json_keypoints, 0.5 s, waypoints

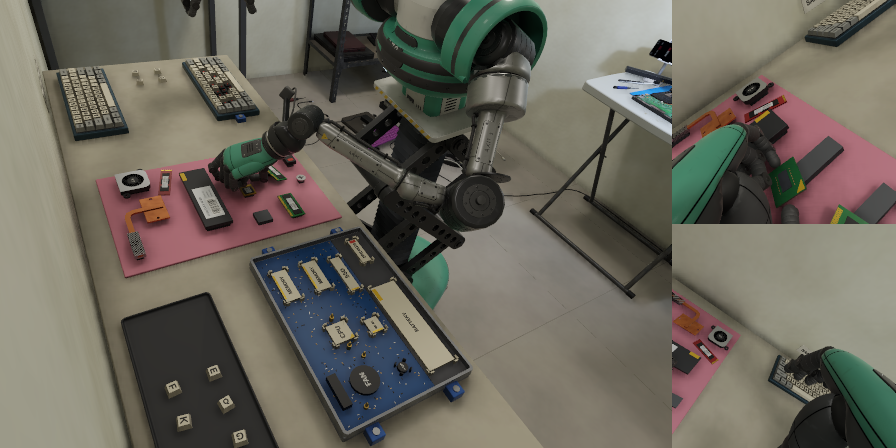R 490 -86 290, 0 0 -100, 100 0 0, 96, tips 15 -12 123, 21 106 124, 4 106 125, -13 107 122, -28 104 102. L 514 86 5, 0 -24 -97, -97 23 -6, 26, tips 16 -18 107, 16 -75 108, 6 -44 74, -10 -40 66, -21 -39 59. Base. Camera 749 826 620, -41 -61 -67, -89 44 14
{"right": {"points": [489.6, -86.4, 410.0, 431.7, -86.2, 290.0, 547.7, -86.4, 290.1], "thumb": [14.9, -12.0, 123.1], "index": [21.1, 105.6, 124.2], "middle": [3.9, 106.3, 125.3], "ring": [-12.6, 106.7, 121.6], "little": [-28.2, 104.4, 102.2]}, "left": {"points": [513.6, 115.2, 121.4, 491.5, 91.4, 3.6, 536.2, 80.8, 6.4], "thumb": [16.1, -18.3, 106.6], "index": [16.2, -74.8, 108.0], "middle": [6.1, -43.7, 74.4], "ring": [-9.9, -40.1, 66.3], "little": [-20.9, -39.4, 59.3]}, "base": [0.0, 0.0, 0.000]}

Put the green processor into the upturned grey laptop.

{"right": {"points": [490.0, -86.2, 410.0, 431.7, -86.2, 290.2, 547.7, -86.3, 289.8]}, "left": {"points": [512.5, 114.9, 121.9, 494.7, 90.5, 4.0, 533.3, 81.8, 6.7], "thumb": [15.8, -21.0, 105.7], "index": [17.1, -68.6, 107.0], "middle": [6.1, -43.5, 73.8], "ring": [-10.0, -40.5, 65.8], "little": [-21.4, -39.4, 59.2]}}
